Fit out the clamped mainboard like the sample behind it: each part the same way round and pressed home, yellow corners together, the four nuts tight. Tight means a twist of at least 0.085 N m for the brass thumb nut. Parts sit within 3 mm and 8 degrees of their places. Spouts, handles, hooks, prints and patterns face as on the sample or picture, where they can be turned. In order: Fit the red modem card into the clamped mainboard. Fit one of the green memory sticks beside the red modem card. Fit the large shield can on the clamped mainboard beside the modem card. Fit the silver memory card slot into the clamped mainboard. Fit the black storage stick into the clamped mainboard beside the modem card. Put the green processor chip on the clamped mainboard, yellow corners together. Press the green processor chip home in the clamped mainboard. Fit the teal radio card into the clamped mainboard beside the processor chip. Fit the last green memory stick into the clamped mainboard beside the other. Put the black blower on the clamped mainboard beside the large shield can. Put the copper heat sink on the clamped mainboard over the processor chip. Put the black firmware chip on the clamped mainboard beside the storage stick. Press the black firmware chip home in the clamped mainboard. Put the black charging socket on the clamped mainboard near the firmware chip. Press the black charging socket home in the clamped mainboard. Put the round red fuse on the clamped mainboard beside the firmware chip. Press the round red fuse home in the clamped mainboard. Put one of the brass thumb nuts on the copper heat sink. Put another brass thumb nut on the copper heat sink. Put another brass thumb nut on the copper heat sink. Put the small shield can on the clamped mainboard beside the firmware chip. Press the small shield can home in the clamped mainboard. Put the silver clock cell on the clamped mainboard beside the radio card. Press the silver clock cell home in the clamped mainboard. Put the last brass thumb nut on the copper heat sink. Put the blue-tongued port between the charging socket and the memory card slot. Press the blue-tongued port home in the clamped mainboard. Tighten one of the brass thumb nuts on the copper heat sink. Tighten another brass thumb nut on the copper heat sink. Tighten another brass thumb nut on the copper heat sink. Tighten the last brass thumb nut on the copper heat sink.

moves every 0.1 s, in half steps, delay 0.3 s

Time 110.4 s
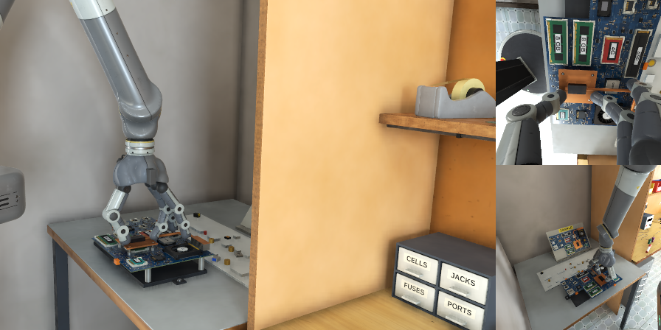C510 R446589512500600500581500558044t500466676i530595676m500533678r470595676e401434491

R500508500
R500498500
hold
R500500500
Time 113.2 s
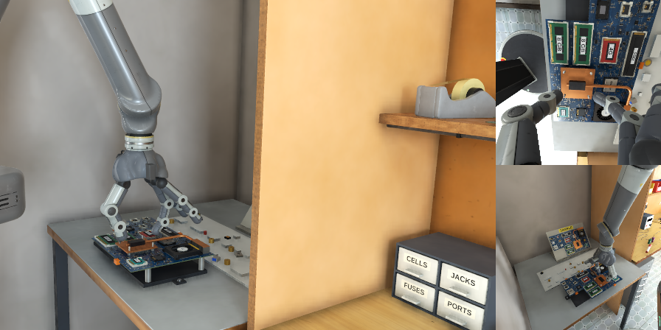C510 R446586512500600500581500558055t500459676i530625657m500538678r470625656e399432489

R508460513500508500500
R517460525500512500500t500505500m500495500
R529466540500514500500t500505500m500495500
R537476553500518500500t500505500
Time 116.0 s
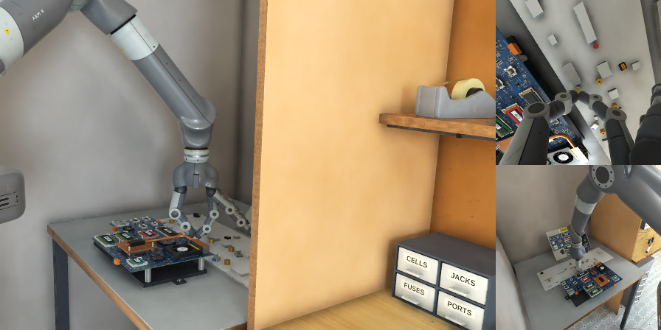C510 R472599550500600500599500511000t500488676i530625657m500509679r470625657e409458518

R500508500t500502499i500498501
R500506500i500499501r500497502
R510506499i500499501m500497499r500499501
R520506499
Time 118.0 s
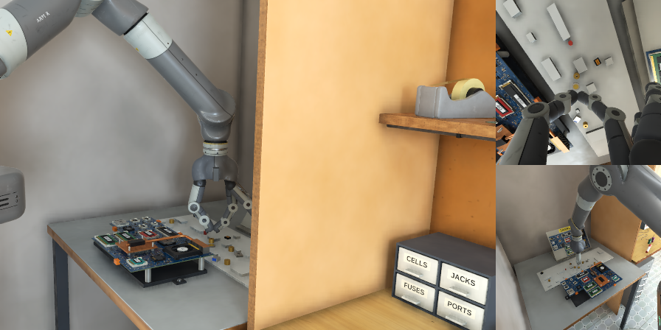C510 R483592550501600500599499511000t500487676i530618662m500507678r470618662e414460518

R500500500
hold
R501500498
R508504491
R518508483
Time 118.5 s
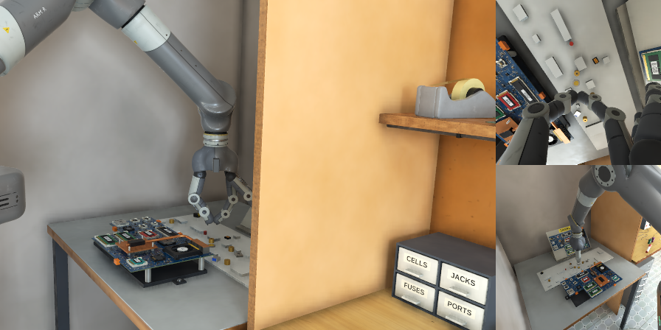C510 R483588550500600500599500511000t500487676i530618662m500507678r470618662e413458516

R532512473
R543516463
R551522454
R553522451
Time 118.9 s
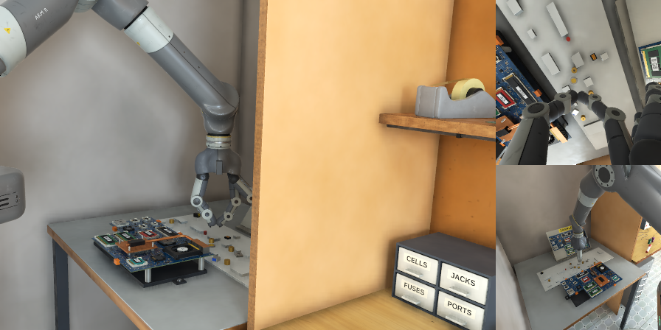C510 R486589547500600500599500511000t500487676i530618662m500507678r470618662e414458516

R544518462
R529512474
R513506487500500500500
R505500496
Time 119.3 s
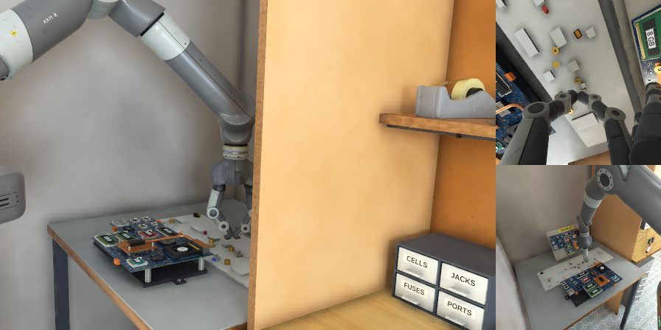C510 R497594538500600500599500511000t500487676i530618662m500507678r470618662e423462514

hold
Rt500502499m500498499
R500502500
R500512500
R500520500
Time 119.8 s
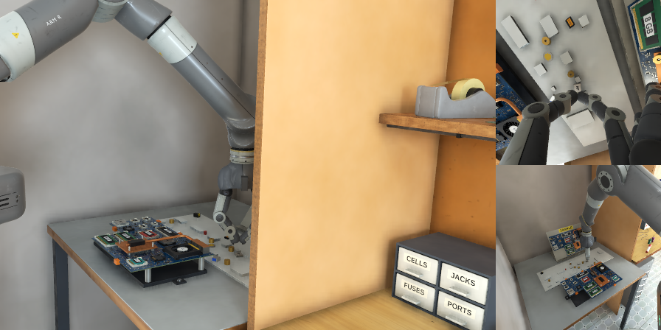C510 R500595535500600500599500511000t500487676i530618662m500507678r470618662e427463512

R501524498
R501524498
R498518499t500503499m500497499
R500510500
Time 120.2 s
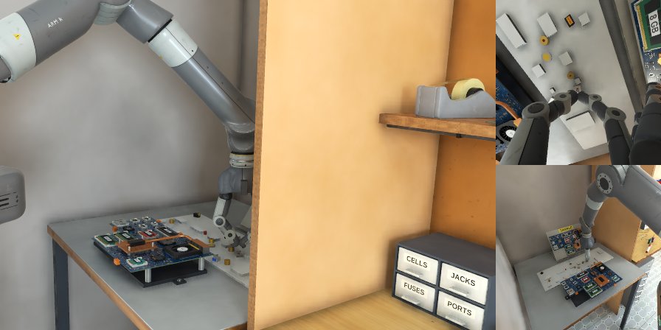C510 R500598535500600500599500511000t500487676i530618662m500508678r470618662e427464513

R500506500
R498506499500496500500
R486506496500474500500t500502499m500498499
R476506494500454500500
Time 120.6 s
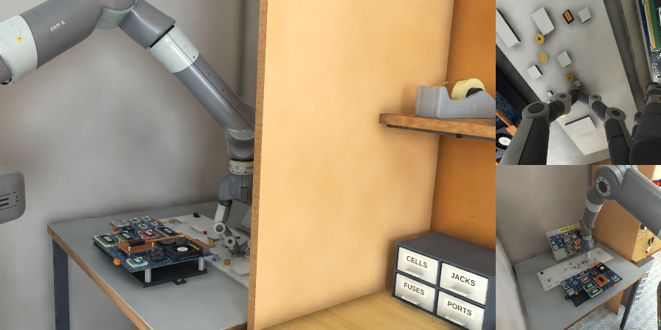C510 R500601535500600500599500511000t500488676i530618662m500507678r470618662e429467514

R479504496500466500500
R491500499
R500488500500498500500m500497499
R500470500
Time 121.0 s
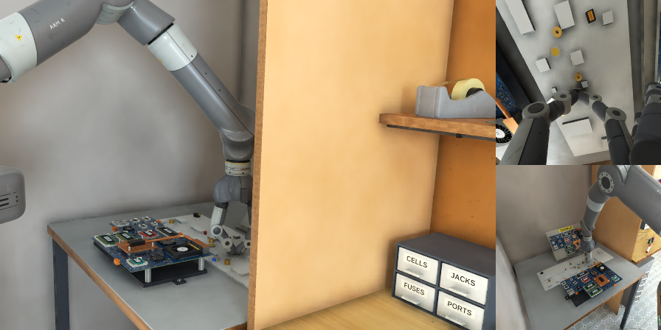C510 R497602534500600500595500531000t500488676i530618662m500508678r470618662e429464512

R500448500
R500436500
R500440500
R500456500499500502500
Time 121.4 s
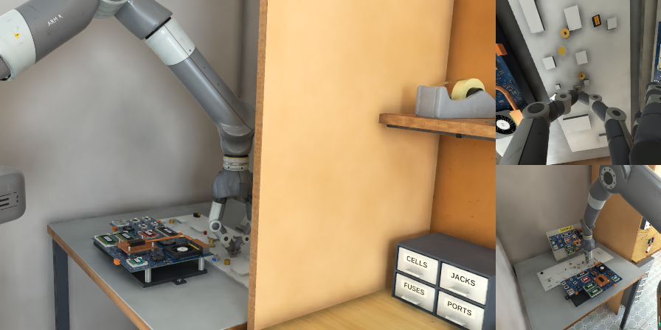C510 R496597534501600500594499534000t500488676i530618662m500508678r470618662e428462510

R500476500
hold
hold
hold
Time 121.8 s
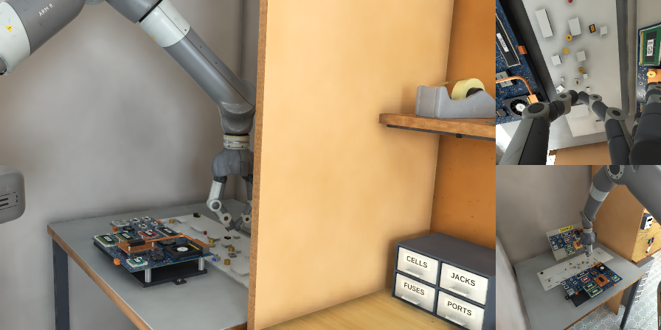C510 R496586534500600500594500534000t500488676i530618662m500508678r470618662e424455507

Rt500498502m500501501
Rt500478508i500502498m500520506r500502499
Rt500452509i500504496m500550508r500504496
Rt500433502i500506495m500560504r500506495
Rt500443497m500561496
Rt500462493m500542492
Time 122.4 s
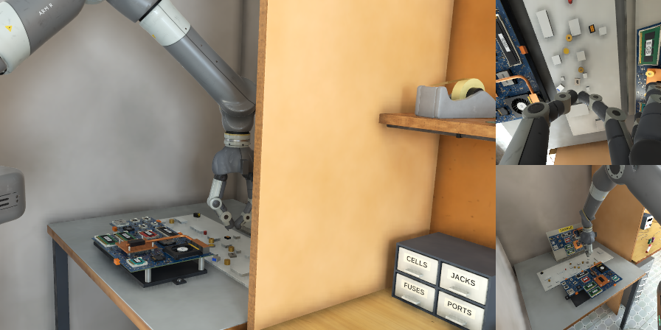C510 R496586534500600500594500534004t500484678i530618662m500511680r470619662e424455507

Rt500477493i500501499m500525493
Rt500485494
hold
Rt500504498m500493499
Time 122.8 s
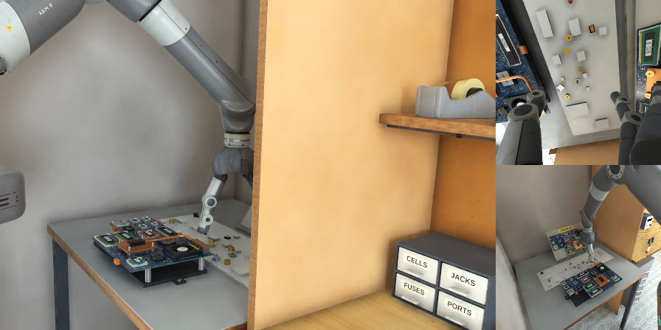C510 R496586534500600500594500534136t500421682i530624657m500580682r470625657e424455507

R499500502500502500500t500510499m500489500
R500502504m500489499
R500502504500502500500t500509499m500490499
R500502504500504500500t500508499m500490499
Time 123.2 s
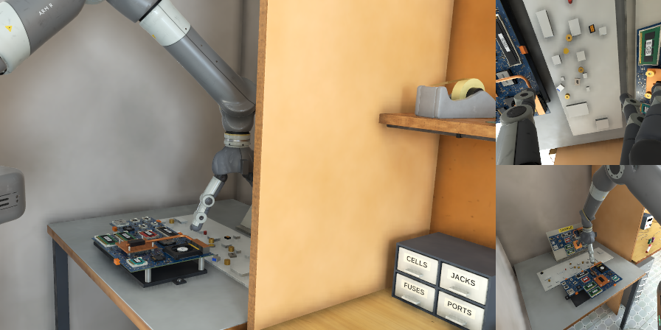C510 R496586534500600500594500534152t500409677i530624657m500588679r470625657e424455507

R500502504500506500500t500507500m500488500
R498502506500506500500t500507499m500488500
R499502509500506500500t500507499m500487500
R499504509500506500500t500507499m500488500
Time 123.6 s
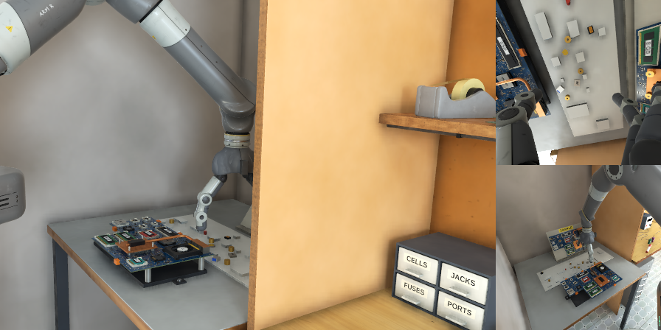C510 R496586535500600500595500531128t500422676i530624657m500573678r470625657e423456508

R499504509500508500500t500508500m500488500
R499504509500508500500t500508500m500488500
R498504511500510500500t500509500m500488495
R498506511500512500500t500510500m500488490
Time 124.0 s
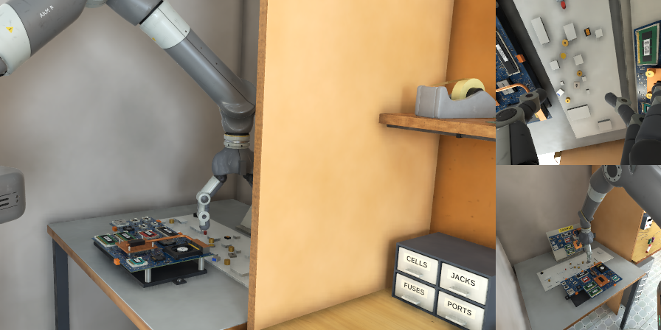C510 R496587537500600500596500527105t500430676i530624657m500559678r470625657e423457509

R497506512500512500500t500510500m500487484e491508513
R497506512502512501500t500510500m500488486e493510515
R499506513503514499500t500510500m500489491e495508511
R499506513500516500500t500511494m500490497
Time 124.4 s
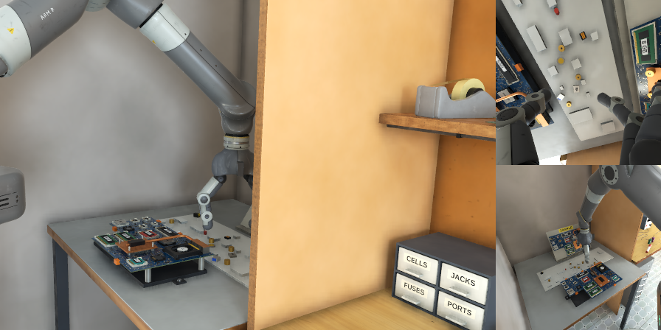C510 R496588539500600499598500519081t500439676i530624657m500543674r470625657e423458511

R497506515500516500500t500512489m500488499
R496508517500516500500t500512485m500488500
R497508515500518500500t500513486m500495500
R499508516500520500500t500510491m500495500
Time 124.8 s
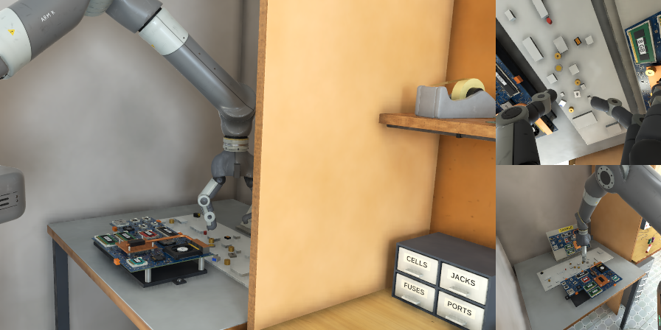C510 R495589542499600500600501508056t500450675i530624657m500529660r470625657e421461514

R498506518500520500500t500508496
R496506517500518500500t500506499
R497508515502518501500t500505501
R497508515502520501500t500508501
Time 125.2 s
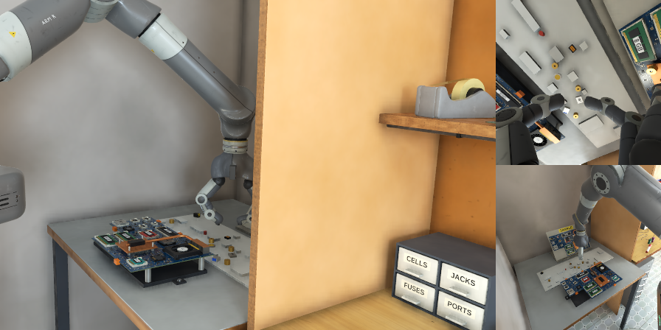C510 R495591545499600500600501494031t500466659i530624657m500520660r470625657e420464517

R497508515500520500500t500506500
R496508517500520500500t500506500
R497508515500520500500t500505500
R499506516500518500500t500500499
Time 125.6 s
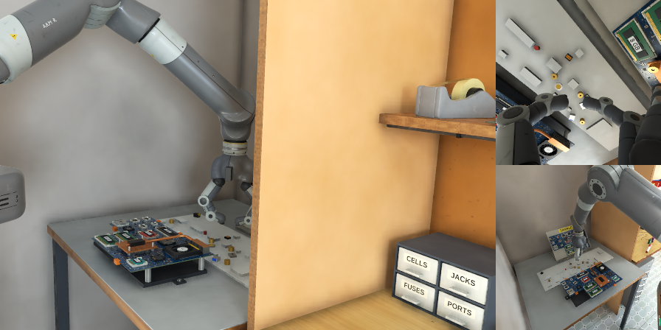C510 R494593549499600501598501479022t500473658i530624657m500517660r470625657e419466520

R498506518500518500500t500503498i500497502m500493497r500498501
R496508517500518500500t500502500i500501500m500499500r500500499
R497508515502520501500t500504499i500498502m500495498r500498501
R499506516502520501500t500502501i500502499m500503502r500502499
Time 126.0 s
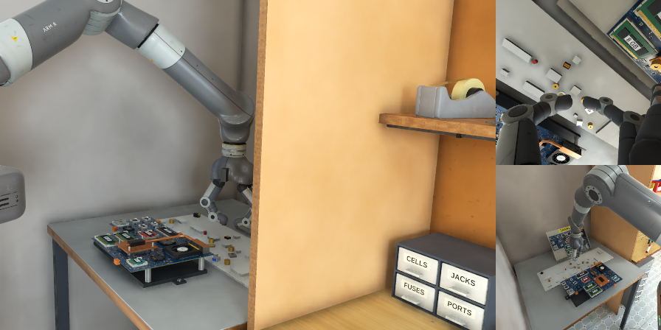C510 R493594552499600501594501465016t500478658i530624657m500517660r470625657e418469522

R497508515500518500500m500503501
R496508517500518500500
R496506517500518500500
R497506515500516500500
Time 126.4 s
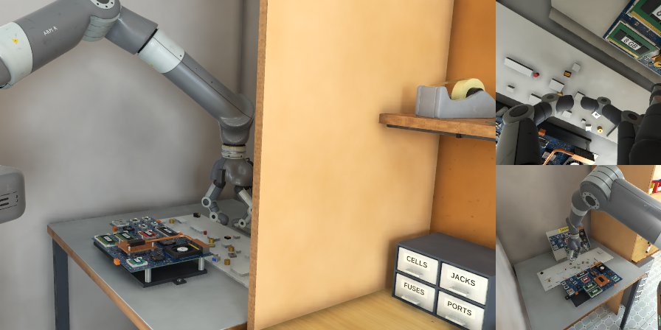C510 R493596556498600501587502451010t500481657i530624658m500514659r470623658e417472525

R499508513500514500500
R499506513500512500500
R499506513500512500500
R498506511500512500500
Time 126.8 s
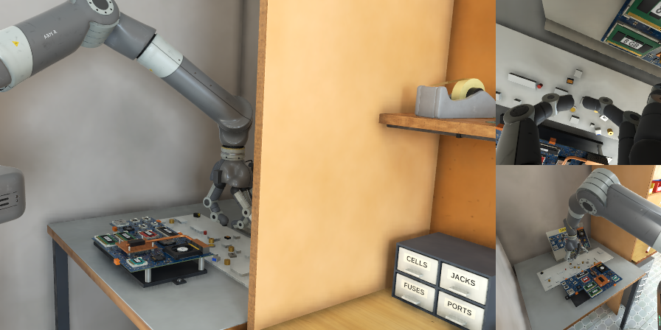C510 R492598560498600501580502440013t500481658i530625657m500517660r470625657e416476527

R498504511502510501500
R499502509502508501500
R500504507500506500500
R497504508500506500500
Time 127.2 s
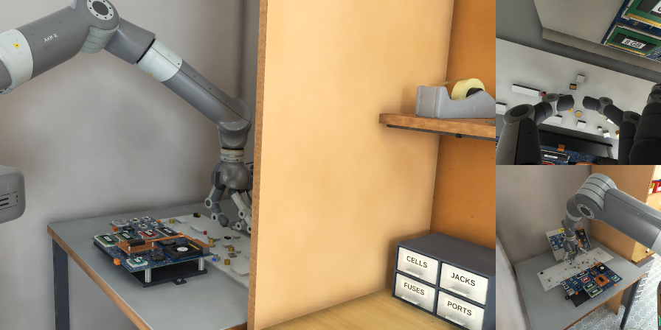C510 R492599562498600501574502433013t500481658i530625657m500517660r470625657e415478529

R498504506500506500500
R500502504500504500500
R500502504500504500500
hold
